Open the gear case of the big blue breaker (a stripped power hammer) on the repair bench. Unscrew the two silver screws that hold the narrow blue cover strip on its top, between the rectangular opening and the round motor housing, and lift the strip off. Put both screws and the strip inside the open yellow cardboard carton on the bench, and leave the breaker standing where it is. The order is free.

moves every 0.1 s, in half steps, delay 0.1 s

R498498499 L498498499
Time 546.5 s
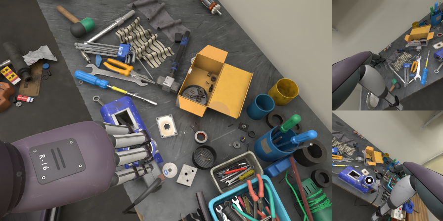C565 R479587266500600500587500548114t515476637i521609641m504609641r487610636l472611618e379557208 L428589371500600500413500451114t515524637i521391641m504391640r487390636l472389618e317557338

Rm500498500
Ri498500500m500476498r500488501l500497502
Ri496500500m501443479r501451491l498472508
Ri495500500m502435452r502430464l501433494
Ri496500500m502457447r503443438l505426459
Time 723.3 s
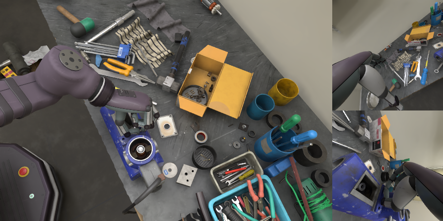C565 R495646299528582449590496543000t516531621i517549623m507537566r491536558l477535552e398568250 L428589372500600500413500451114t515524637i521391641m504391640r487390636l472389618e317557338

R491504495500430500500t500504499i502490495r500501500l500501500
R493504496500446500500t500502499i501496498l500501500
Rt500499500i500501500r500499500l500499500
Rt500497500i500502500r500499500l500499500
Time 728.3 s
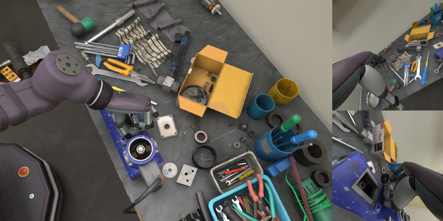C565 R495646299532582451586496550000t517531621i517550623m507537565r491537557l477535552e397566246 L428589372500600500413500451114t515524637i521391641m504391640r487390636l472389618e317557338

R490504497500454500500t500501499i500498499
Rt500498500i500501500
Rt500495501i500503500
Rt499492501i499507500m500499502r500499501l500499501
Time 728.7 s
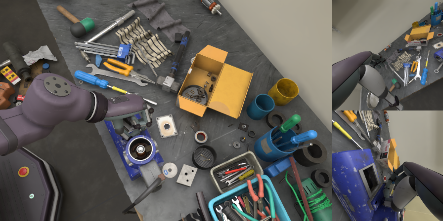C565 R495646299544581462569496572000t516531620i517552623m507537565r491537557l477535552e395563237 L428589372500600500413500451114t515524637i521391641m504391640r487390636l472389618e317557338

Rt500496501i499508500m500499507r500498506l500498505
Rt500498501i499508500m500497509r500496508l501497507
Rt501499501m500498509r500497508l500498507
R500502500500508500500i500501500m500499507r500498506l500499505
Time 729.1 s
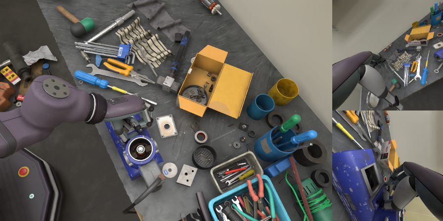C565 R494647299544582463568496573007t515526621i516561623m507535574r491533564l478533558e395563236 L428589372500600500413500451114t515524637i521391641m504391640r487390636l472389618e317557338

R502502501500536500500t501498502i500498500r500500504
R503502502500568500500t502498502i500497500r500500503
R502502504500592500500t502498502m500501501
R501502503500602500500i500499500
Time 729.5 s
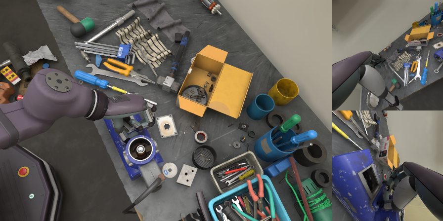C565 R495647299538582457578496562008t515525621i516560623m507534579r491532569l478532562e396564241 L428589372500600500413500451114t515524637i521391641m504391640r487390636l472389618e317557338

R499502502500604500500
R498502503498604499500t504500501
R498504503498604499500
R495504504498594499500t503505500i501495500l500500501
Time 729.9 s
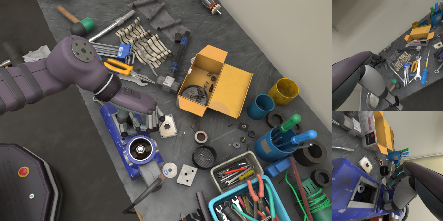C565 R494646298509582444599496511008t514524622i516560623m507535579r491532570l478532562e401574259 L428589372500600500413500451114t515524637i521391641m504391640r487390636l472389618e317557338

R494504503500568500500t502500500
R494504503t502500500i501495500
Ri500495500
Rt501498500i500495500
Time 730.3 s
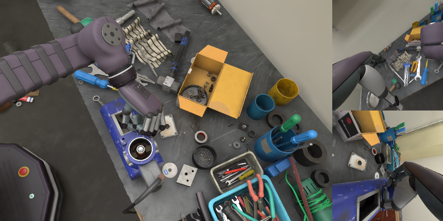C565 R493647299485582445595496469004t515526621i517556623m507535579r491532570l478532563e407589273 L428589372500600500413500451114t515524637i521391641m504391640r487390636l472389618e317557338

Ri501495500
Ri501495500
Ri501494500
hold
Rt500502500i500498499
Rt501505499i501495497m500500498r500500497l500500497
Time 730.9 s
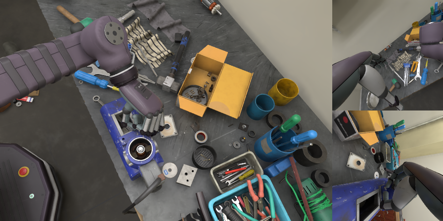C565 R493646299485582445595496468003t516525621i517551623m507535579r491532570l478532563e407590273 L428589372500600500413500451114t515524637i521391641m504391640r487390636l472389618e317557338

Rt501509498i502491495m500500496r500500496
R495504501499494502500i502491495m500500496l500500497
R495504501499476502500t500507498i501490495m500500496r500501496l500501497
R494504503499456502500m500500496l500501497e478440455
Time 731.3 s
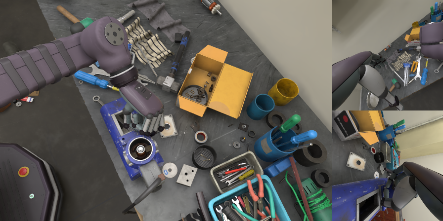C565 R493647298485582445595496469000t517531620i518550622m507535575r491532566l478532559e407590273 L428589372500600500413500451114t515524637i521391641m504391640r487390636l472389618e317557338

R492502502500440500500t501506498m500500496r500501497l500501497
R493502500500432500500m500500496r500501497l500501497
R493502500500430500500i502490495m500500496r500501497l500501497
R491504499500428500500m500501496r500501497l500501497
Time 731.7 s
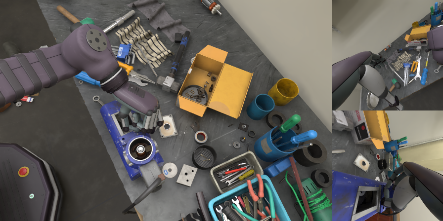C565 R494647299503581442600496499000t516531620i517550622m507535570r491534562l478534555e403579265 L428589372500600500413500451114t515524637i521391641m504391640r487390636l472389618e317556338

R491504499500428500500r500501497
R491504499501428503500m500502498l499501498
R491504499501428503500r500502498
R492504498501430503500
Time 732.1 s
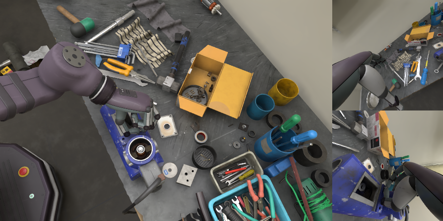C565 R494646299524581447593496537000t517531620i517550623m507537566r491535558l477535552e398569253 L428589372500600500413500451114t515524637i521391641m504391640r487390636l472389618e317556338

R492504498500430500500
R490504497500434500500t500504499i501493497
R492504498500452500500t500501500i500498499
R492504498t500499500i500501500r500499500
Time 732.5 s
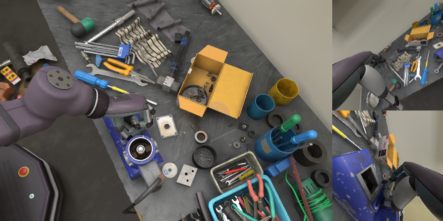C565 R495646299542581459573496568000t516531621i517550623m507538566r491537557l477535552e396564241 L428589372500600500413500451114t515524637i521391641m504391640r487390636l472389618e317557338

Rt500496501i500503500
Rt499494500i499506500m500500501r500499501l500500501
Rt499492502i499508500m500498506r500498506l501498505
Rt500493501i499508500m500497509r500498506l501497507
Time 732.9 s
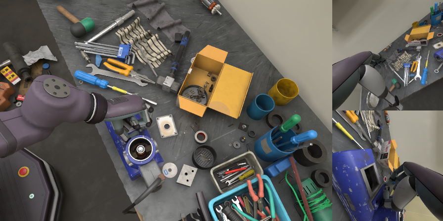C565 R494647299544581463568496573004t515527620i517555622m507537567r491535558l477535553e395563237 L428589372500600500413500451114t515524637i521391641m504391640r487390636l472389618e317557338

Rt501494502i499506501m500498509r500498507l501497507
R498502499500506500500i500501500m500500507r500499506l500499505
R500502500500534500500t502495502i500498500r500499505
R502502501500566500500m500500503r500499504l500500502
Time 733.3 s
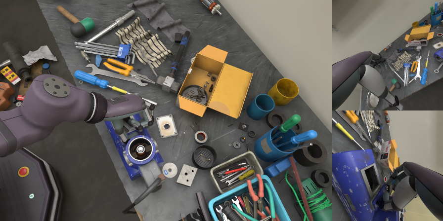C565 R494647300544582462569496572009t514524621i516561623m507535578r491533567l478532561e395563237 L428589372500600500413500451114t515524637i521391641m504391640r487390636l472389618e317557338

R502502501500590500500
R500502500500600500500t503497502i500499500
R499502502500604500500
R496502502498604499500
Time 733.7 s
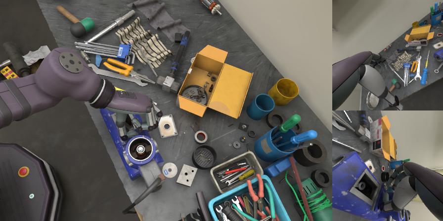C565 R495646298518582446596496527011t514521622i516560623m507535580r491532570l478532562e399570254 L428589372500600500413500451114t515524637i521391641m504391640r487390636l472389618e317556338

R497504505498604499500t504499501
R495504504498596499500t503504500i500495500
R496506502500570500500t502505500
R495504501500540500500t502505500i501495500 L499498497
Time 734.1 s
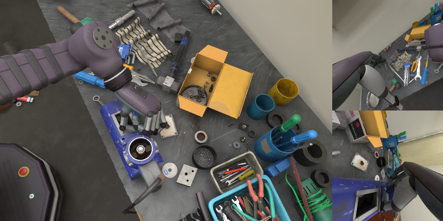C565 R493647299489582444597496475007t514524622i516556623m507535580r491532570l478532562e405586271 L428589372500600500413500451114t515524637i521391641m504391640r487390636l472389618e317556338

R496504500t502500500i501495500
Rt502498500
Ri500495500
Ri500495500
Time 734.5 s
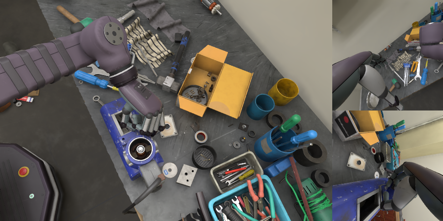C565 R493646299485582445595496468005t515524621i517553623m507535580r491532570l478532562e406589273 L428589372500600500413500451114t515524637i521391641m504391640r487390636l472389618e317556338

Ri501495500
Ri501494500
Rt501502500i500498499
Rt501506498i501495496m500500497r500501497l500500498
Rt501509497i501492494m500500496r500500496l500500497
Rt501507498i502491495m500500496r500500496
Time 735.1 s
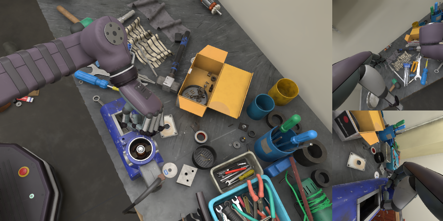C565 R493647298485582445595496468000t516529620i517550622m507535577r491533568l478532561e407590273 L428589372500600500413500451114t515524637i521391641m504391640r487390636l472389618e317557338

Rt501506499i502490496m500500496r500501496l500501497
Rm500500496r500501496l500501497
Rt501505499i502490496m500500496r500501497l500501497
Rt501505498m500500496r500501497l500501497
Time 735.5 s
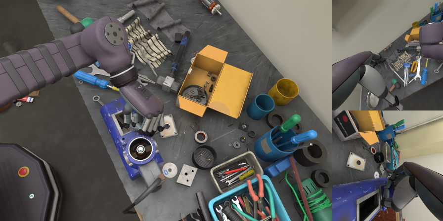C565 R493647298485582445595496468000t516531620i518550622m507535572r491533563l478533557e407589273 L428589372500600500413500451114t515524637i521391641m504391640r487390636l472389618e317556338

Ri501489495m500500496r500501497l500501497
Rm500501496r500501497l500501497
R495504501499488502500r500501497
R495502501499468502500m500502498r500501498l499501498
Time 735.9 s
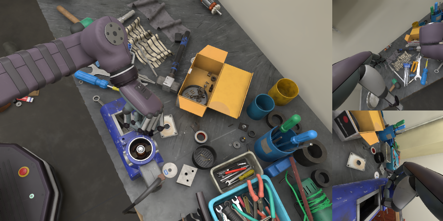C565 R493647299485582445595496468000t516531621i517550622m507536567r491535559l478534553e407590274 L428589372500600500413500451114t515524637i521391641m504391640r487390636l472389618e317556338

R495502501499448502500e473432447
R495502501500436500500
R493502500500430500500
R493504500500428500500
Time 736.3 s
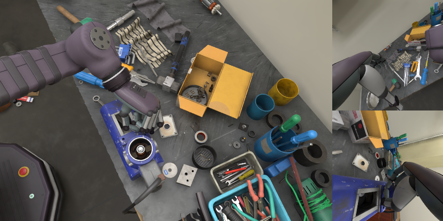C565 R494646299502582442600496498000t517531621i517549623m507537566r491535558l477535552e402578264 L428589372500600500413500451114t515524637i521391641m504391640r487390636l472389618e317557338

R493504500500428500500
R491504499499430502500
R491504499501430503500
R492504498501430503500
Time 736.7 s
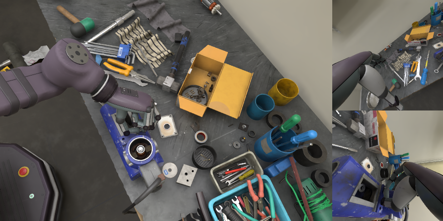C565 R494646299521581446595496531000t517531621i517550623m507537566r491535558l477535552e398570255 L428589372500600500413500451114t515524637i521391641m504391640r487390636l472389618e317557338

R492504498502428501500
R492504498500428500500
R492504498500440500500t500503499i501494497
R492504498499460502500t499500500i500499500
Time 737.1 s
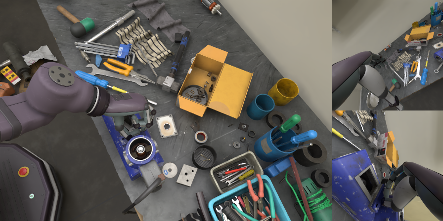C565 R495646299542581459574496568000t517531621i517550623m507537566r491535558l477535552e395564240 L428589372500600500413500451114t515524637i521391641m504391640r487390636l472389618e317557338

Rt500498500i500502500
Rt500495501i500504499
Rt500492501i499509499m500499503r500499503l500499503
Rt500494501i499509500m500499507r500498506l501498505
